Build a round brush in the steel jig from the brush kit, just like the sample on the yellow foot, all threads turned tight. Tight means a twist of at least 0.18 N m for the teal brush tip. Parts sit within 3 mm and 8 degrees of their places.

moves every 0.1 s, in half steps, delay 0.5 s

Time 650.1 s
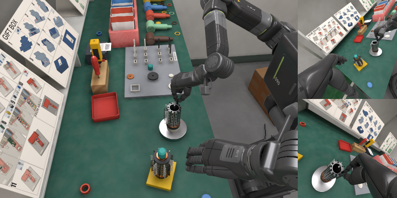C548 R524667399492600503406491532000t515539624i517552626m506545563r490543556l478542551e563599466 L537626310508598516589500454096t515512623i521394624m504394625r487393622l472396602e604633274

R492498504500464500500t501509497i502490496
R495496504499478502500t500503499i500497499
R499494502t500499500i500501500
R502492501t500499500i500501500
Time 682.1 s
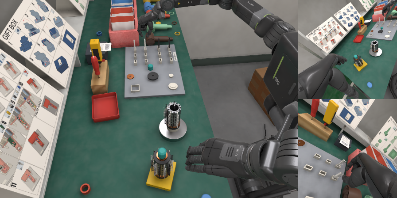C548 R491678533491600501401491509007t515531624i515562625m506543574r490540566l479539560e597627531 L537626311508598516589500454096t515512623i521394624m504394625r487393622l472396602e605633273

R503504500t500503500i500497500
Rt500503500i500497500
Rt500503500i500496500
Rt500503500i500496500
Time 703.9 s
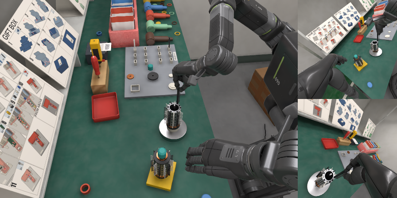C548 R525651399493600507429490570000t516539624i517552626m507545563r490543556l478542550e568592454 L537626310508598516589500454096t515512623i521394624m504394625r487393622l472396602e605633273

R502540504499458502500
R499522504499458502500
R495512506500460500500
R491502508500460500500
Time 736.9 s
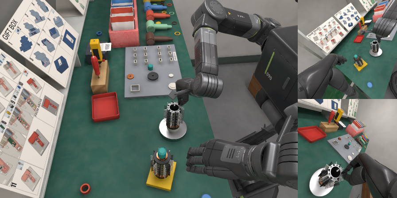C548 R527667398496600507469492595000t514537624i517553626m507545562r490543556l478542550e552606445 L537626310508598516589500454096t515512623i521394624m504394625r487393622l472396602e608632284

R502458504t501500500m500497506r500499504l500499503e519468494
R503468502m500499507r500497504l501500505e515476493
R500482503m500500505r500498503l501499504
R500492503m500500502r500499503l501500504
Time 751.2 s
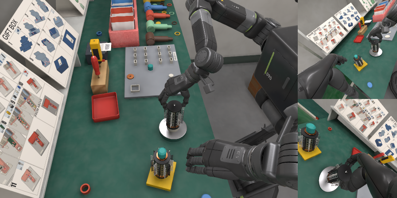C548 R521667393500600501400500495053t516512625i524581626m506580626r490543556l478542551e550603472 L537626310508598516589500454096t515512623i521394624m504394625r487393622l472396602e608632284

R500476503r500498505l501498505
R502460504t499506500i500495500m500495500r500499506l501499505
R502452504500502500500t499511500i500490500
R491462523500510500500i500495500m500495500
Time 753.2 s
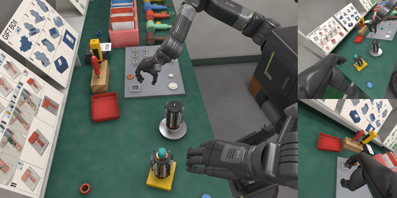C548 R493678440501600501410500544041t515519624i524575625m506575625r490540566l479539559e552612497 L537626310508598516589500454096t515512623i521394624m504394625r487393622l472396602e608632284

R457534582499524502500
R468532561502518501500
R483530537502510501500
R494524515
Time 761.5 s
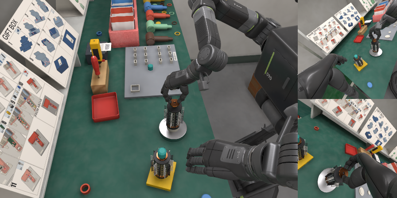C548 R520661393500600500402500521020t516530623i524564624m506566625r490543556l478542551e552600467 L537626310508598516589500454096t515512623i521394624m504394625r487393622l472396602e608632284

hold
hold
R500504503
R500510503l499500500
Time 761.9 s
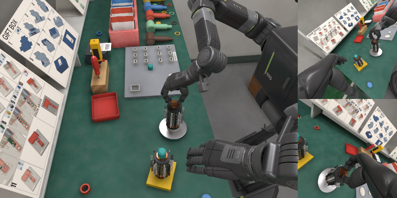C548 R520662393500600500402500521020t516530623i524564624m506566625r490543556l478542551e552600466 L537626310508598516589500454096t515512623i521394624m504394625r487393622l472396602e608632284

Rt500504499i499500500m500498499r500499502l500499501
R503498502t500497500i500504501m500502500r500499504l500499503
Rt499493501i500507501m500505501r500498508l501497506
Rt499492501m500506501l501498507
hold
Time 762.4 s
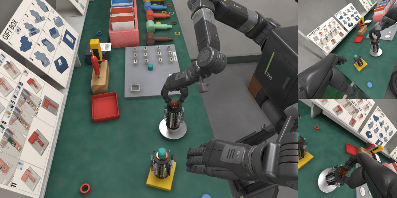C548 R520663393500600500402500521020t516530623i524564624m506566625r490543556l478542551e551600466 L537626310508598516589500454096t515512623i521394624m504394625r487393622l472396602e608632284

Rm500501500r500500502
Rr500500502
R500490503
R500476503
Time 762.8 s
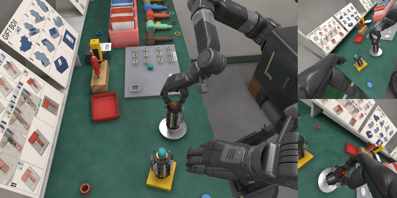C548 R520664393500600500402500521028t515526624i524569625m506569625r490541562l478539556e551601466 L537626310508598516589500454096t515512623i521394624m504394625r487393622l472396602e608632284

R499472514500498500500
R496482536500496497500
R488500563501492496500t500498500i500502500m500502500
R482516586499490494500
R477528602500488493500m500501500e506520599
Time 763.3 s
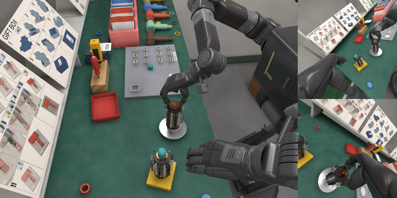C548 R520663393500600500402500521034t515522624i524571625m506571625r490540566l479539559e551601466 L537626310508598516589500454096t515512623i521394624m504394625r487393622l472396602e608632284

R477532609500486493500e513524607
R477532609500486493500
R478532608500486493500
R477534612500488493500
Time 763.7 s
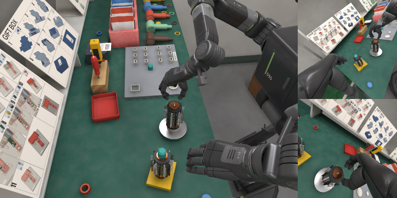C548 R519660399501600500402501518035t515522624i524572625m506572625r490540566l479539559e552600473 L537626310508598516589500454096t515512623i521394624m504394625r487393622l472396602e608632284

R477532612500486493500
R477534612500486493500
R475534611500486493500e545536580
R475532611499488494500
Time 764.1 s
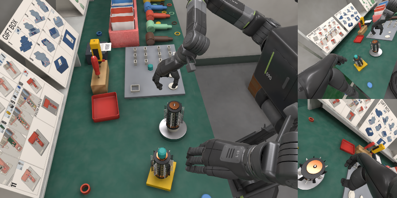C548 R514666419506600500401506509037t515521624i524573625m506573625r490540566l479539559e554605494 L537626310508598516589500454096t515512623i521394624m504394625r487393622l472396602e608632284

R475530608499488494500
R477532609500486493500
R477534609500486493500
R477534609500486493500
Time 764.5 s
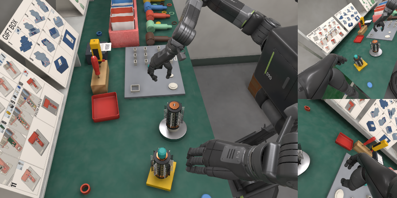C548 R509674443512599502401512498037t515521624i524573625m506573625r490540566l479539559e563615517 L537626310508598516589500454096t515512623i521394624m504394625r487393622l472396602e608632284

R478532608500486493500e533524532
R478530601499488494500e525520523
R482526586501488496500e518514516
R488526563
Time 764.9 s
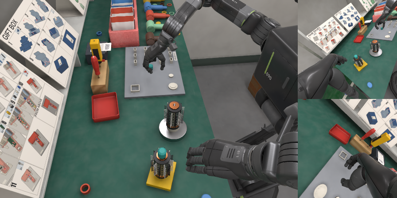C548 R504680462516599502402516491037t515521624i524573625m506573625r490540566l479539559e569621526 L537626310508598516589500454096t515512623i521394624m504394625r487393622l472396602e608632284

R493526537501496498500
R498520516
hold
R502502501
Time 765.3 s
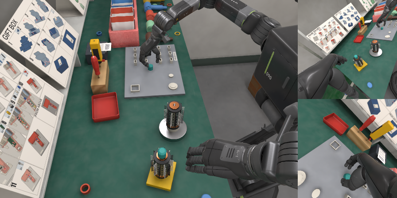C548 R500687483520598504404521482037t515521624i524573625m506573625r490540566l479539559e576626533 L537626310508598516589500454096t515512623i521394624m504394625r487393622l472396602e608632284

R503498500
hold
hold
hold
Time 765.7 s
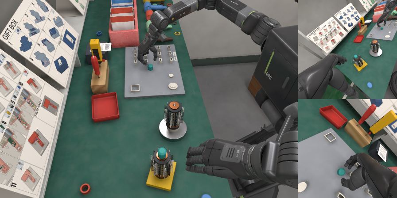C548 R497692492522597505405523478037t515521624i524573625m506573625r490540566l479539559e577629534 L537626310508598516589500454096t515512623i521394624m504394625r487393622l472396602e608632284

R501498498
R502496497
hold
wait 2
R502514497
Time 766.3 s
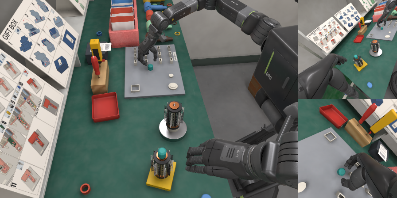C548 R498693492522597505405522478037t515521624i524573625m506573625r490540566l479539559e577629534 L537626310508598516589500454096t515512623i521394624m504394625r487393622l472396602e608632284

R502528497
R504536498
R503532500t500503500i500498500m500497500
R502524501t500505500i500495500m500495500
R500514500t500505500m500495500
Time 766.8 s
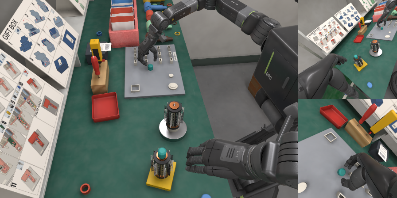C548 R498692492522597505405522478037t515521624i524573625m506573625r490540566l479539559e577629534 L537626310508598516589500454096t515512623i521394624m504394625r487393622l472396602e608632284

Rt500505500i500495500m500495500
R503498500t500504500i500495500m500495500
Rt500504500i500495500m500495500
Rt500501500i500499500m500499500
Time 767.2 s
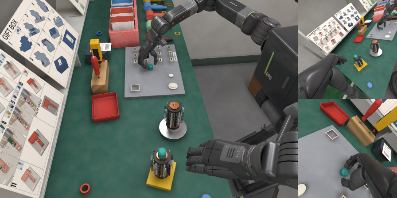C548 R498699491522597505405523478036t515521624i524573625m506572625r490540566l479539559e577631534 L537626310508598516589500454096t515512623i521394624m504394625r487393622l472396602e608632284

Rt501508498i500498499m500497498r500500499
Rt502515496i499495498m500494497r500500497l501500498
Rt502518495i499492498m500492497
Rt501516495m500492497r500500497l501500497
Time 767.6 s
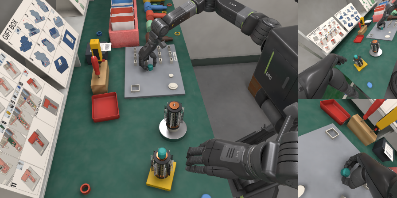C548 R498701491522597505405522478025t515526625i524567625m506566626r490540566l479539559e576631534 L537626310508598516589500454096t515512623i521394624m504394625r487393622l472396602e608632284

Ri499490498m499491497r500500497
R503492500l501500497
R502480497i498490497r500500497
R505468484500496500500
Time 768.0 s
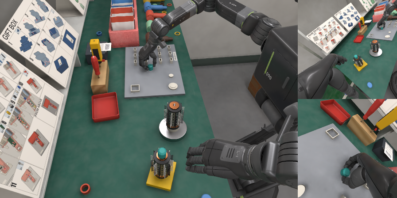C548 R498701491522597505405522478022t515528624i524566625m506565625r490540565l479539559e576631534 L537626310508598516589500454096t515512623i521394624m504394625r487393622l472396602e608632284

R508464462500492500500t501516496r500501497l500500498
R514462433500488500500
R520458413500484500500e475474477
R522452399500482500500i499492497r500501498l500501499
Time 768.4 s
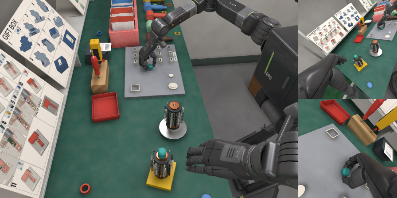C548 R498700491522597505405522478021t515529624i524565626m506564625r490540561l479539555e576631534 L537626310508598516589500454096t515512623i521394624m504394625r487393622l472396602e608632284

R523450395500480500500
R524450393500480500500
R523452395500480500500r499501499l500501499
R523452395498480499500
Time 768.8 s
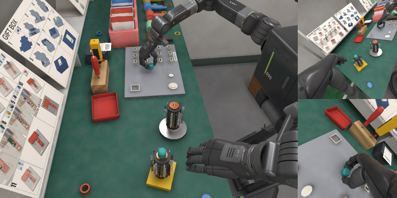C548 R499694485522597506406522474021t515528624i524565625m505564625r490541558l479539553e575629533 L537626310508598516589500454096t515512623i521394624m504394625r487393622l472396602e608632284

R523452395498480499500e462468447
R524452396500480500500e464460441
R524450396500480500500
R524450396500480500500
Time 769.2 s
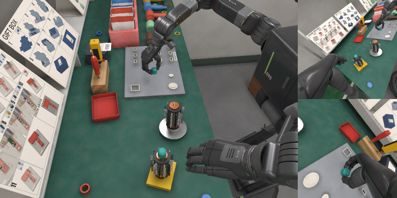C548 R503684462520597509411522461021t515529624i524565625m505564625r490542557l479540552e567622524 L537626310508598516589500454096t515512623i521394624m504394625r487393622l472396602e608632284

R523452395498482499500
R521452397497482500500
R523452398499480502500
R523452398499480502500e478470419
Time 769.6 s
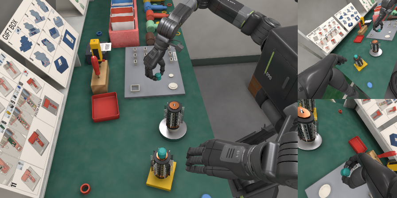C548 R507676444519597512416523450021t515529624i524565625m505564625r490542556l478541551e561617516 L537626310508598516589500454096t515512623i521394624m504394625r487393622l472396602e608632284

R523450398500480500500e481470414
R522454402498482499500e484476417
R520462413498482499500
R516480435499484502500
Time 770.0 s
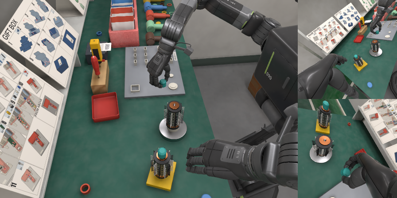C548 R512666420518597514424523438021t515529624i524565625m505564625r490542556l478541551e554610499 L537626310508598516589500454096t515512623i521394624m504394625r487393622l472396602e608632284

R510502463499488502500
R506512485
hold
hold
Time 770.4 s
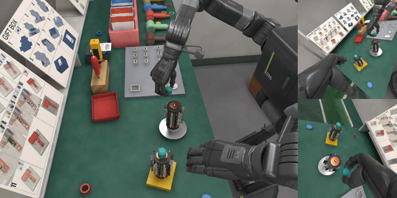C548 R515658402516597516432523430021t515529624i524565625m505564625r490542556l478541551e551606486 L537626310508598516589500454096t515512623i521394624m504394625r487393622l472396602e608632284

hold
hold
hold
hold
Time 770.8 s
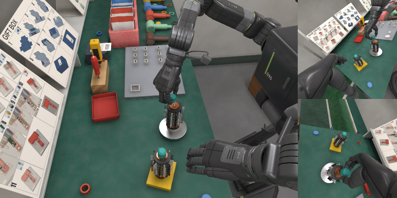C548 R517657393514597517439522424021t515529624i524565625m505564625r490542556l478541551e549606478 L537626310508598516589500454096t515512623i521394624m504394625r487393622l472396602e608632284

hold
hold
Rt500516495m501492497r500501500l500501500
R501498506
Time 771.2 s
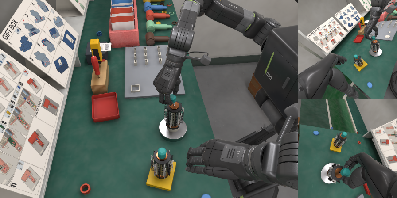C548 R517657392514598517438522424021t515529624i524565625m505564625r490542556l478541551e549606478 L537626310508598516589500454096t515512623i521394624m504394625r487393622l472396602e608632284

hold
hold
Rt501514496i499493498m499493497
Rt500511497i499494499m499494498
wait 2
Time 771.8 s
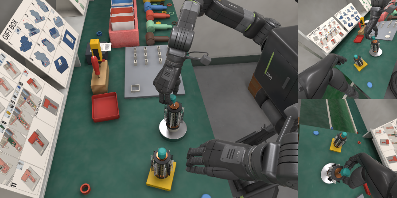C548 R517657393514598517438522424021t514529624i524565625m507564625r490543556l478542551e549606478 L537626310508598516589500454096t515512623i521394624m504394625r487393622l472396602e608632284

Rt501511497
hold
hold
hold
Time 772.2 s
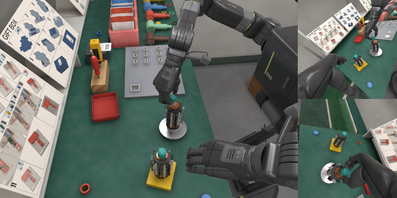C548 R517657393514598517438522424021t514529624i524565625m506564626r490543556l478542551e549606479 L537626310508598516589500454096t515512623i521394624m504394625r487393622l472396602e608632284

R512502501
R520506497
R520510497
R513510499
R506510502
R503508502
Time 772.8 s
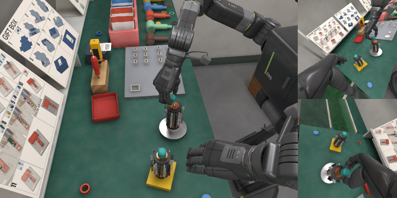C548 R517657393514598517438522424021t514528624i524565625m506564626r490543556l478542551e549606479 L537626310508598516589500454096t515512623i521394624m504394625r487393622l472396602e608632284

R500506503
R500504503
R502504504
hold
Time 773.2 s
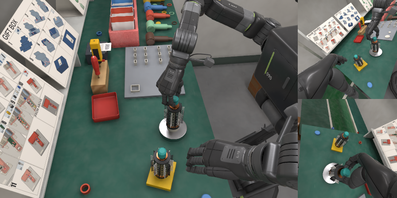C548 R520659392514598517438522424021t514528624i524565625m506564626r490543556l478542551e549606479 L537626310508598516589500454096t515512623i521394624m504394625r487393622l472396602e608632284

R503502502
R502502501
hold
Rt502512497
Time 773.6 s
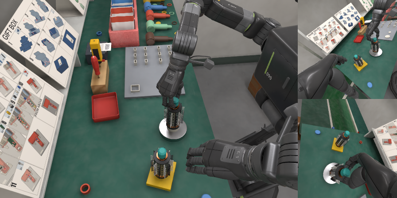C548 R520661392514598517438522424021t514528624i524565625m506564626r490543556l478542551e549607479 L537626310508598516589500454096t515512623i521394624m504394625r487393622l472396602e608632284

hold
hold
hold
R502500507501546498500
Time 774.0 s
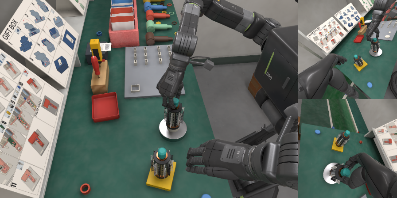C548 R520662392514598517438522424022t514528624i524565625m506564626r490543556l478542551e549607479 L537626310508598516589500454096t515512623i521394624m504394625r487393622l472396602e608632284

R501500508501594498500e520450473
R502500507503622500500t502514496i499493498m500494497
R504500505502626501500t502516496m500493497
R504500505500630500500t503518495i498492498m500492497
R502498507500630500500e521466424
R504500508501632498500
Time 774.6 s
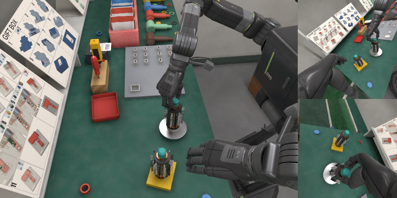C548 R520662392516597516432522430022t514528624i524565625m506564625r490543556l478542551e549606479 L537626310508598516589500454096t515512623i521394624m504394625r487393622l472396602e608632284

R506498505501632498500
R508500503501632498500
R507500500500630500500e496528435
R507500500500628500500e473562455
